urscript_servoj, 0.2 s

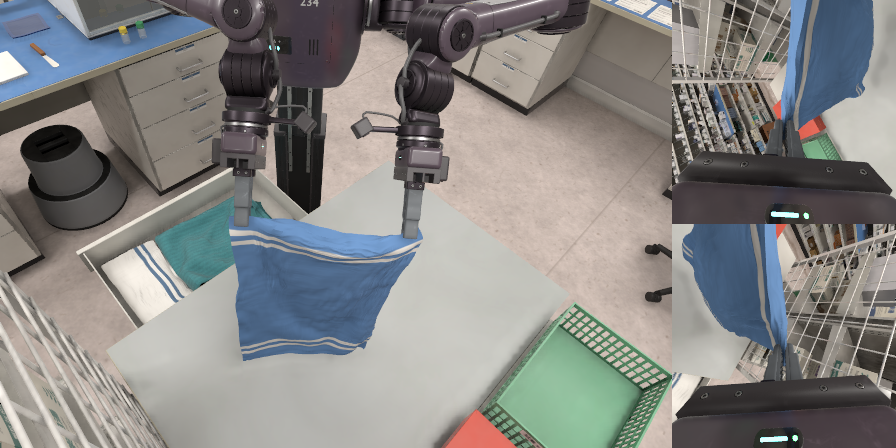R joints 124 19 -106 102 -73 -14 82, 593 -32 1309, 71 0 -71, 71 0 71, 4. L joints 124 54 -107 114 -68 -16 57, 594 219 1308, 71 -1 -71, -71 0 -71, 4. Torso joints 900. Base. Camera 985 83 1816, -61 4 -79, -3 100 7
servoj([2.1681, 0.3340, -1.8551, 1.7772, -1.2661, -0.2493, 1.4287]) # right
rq_move(246) # right
servoj([2.1661, 0.9502, -1.8760, 1.9847, -1.1792, -0.2803, 0.9938]) # left
rq_move(246) # left
set_torso([0.900])
set_base([0.000, 0.000, 0.0000])

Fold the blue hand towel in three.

servoj([2.1687, 0.3341, -1.8550, 1.7782, -1.2664, -0.2516, 1.4315]) # right
rq_move(255) # right
servoj([2.1669, 0.9504, -1.8761, 1.9852, -1.1793, -0.2812, 0.9914]) # left
rq_move(255) # left
set_base([0.000, 0.000, 0.0005])
